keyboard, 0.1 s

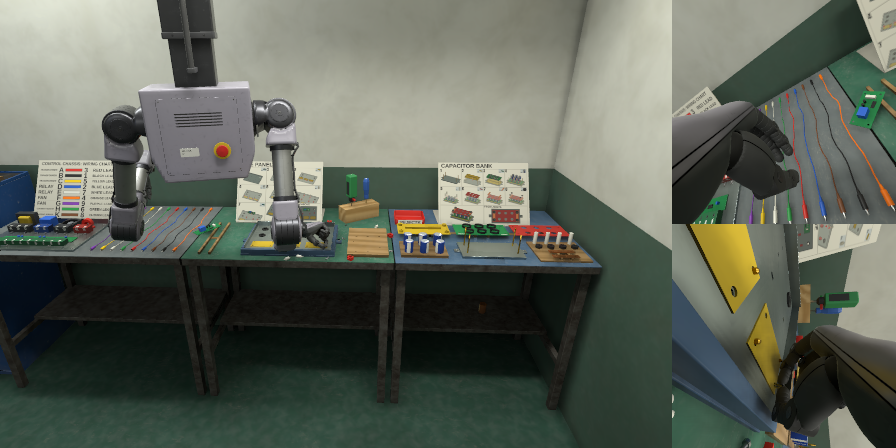R -41 786 1581, 75 65 -9, 22 -13 97, 0, tips 16 34 108, 21 51 110, 5 44 68, -12 41 60, -27 39 54. L -783 591 1639, 0 100 0, 19 0 -98, 19, tips 15 -30 124, 22 -63 125, 5 -64 125, -12 -63 122, -32 -65 109. Base. Camera 1599, 0 40 92, 100 1 0

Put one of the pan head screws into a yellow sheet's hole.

R> a1 index 0 -1 -1 L> x1
